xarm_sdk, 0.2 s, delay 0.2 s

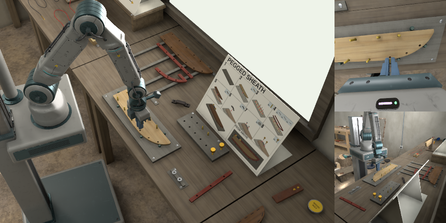R 396 -118 857, 0 0 -100, 22 -98 0, 5. Base. Camera 128 -1191 2190, 23 62 -75, 94 -35 -1
arm.set_servo_cartesian([395.9, -117.8, 857.0, 179.9, 0.1, 12.7])
arm.set_gripper_position(36)
base.move(0.0, 0.0, 0.0)

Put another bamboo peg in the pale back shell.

arm.set_servo_cartesian([394.9, -117.7, 852.7, 179.9, 0.1, 12.7])
arm.set_gripper_position(0)
